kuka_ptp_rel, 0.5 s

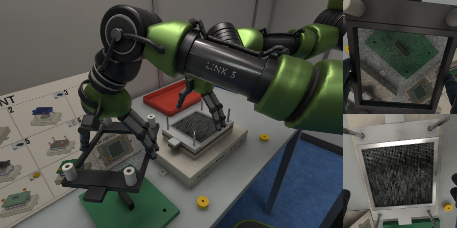R joints -43 -6 102 -36 -78 -114, 398 -13 132, 0 0 -100, -94 35 0, 126, tips 0 -85 139, 12 84 141, -12 84 140. L joints 3 -7 113 -11 -67 -163, 477 261 191, 0 0 -100, 94 33 0, 126, tips 0 77 144, 12 -77 145, -12 -77 145. Torso joints 845. Base. Camera 223 491 467, 40 -75 -53, -89 -45 -4

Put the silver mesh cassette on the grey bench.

R: PTP_REL {A1 0.05, A2 0.41, A3 -4.69, A4 -0.71, A5 3.46, A6 2.62}
L: GRIP(121.8)
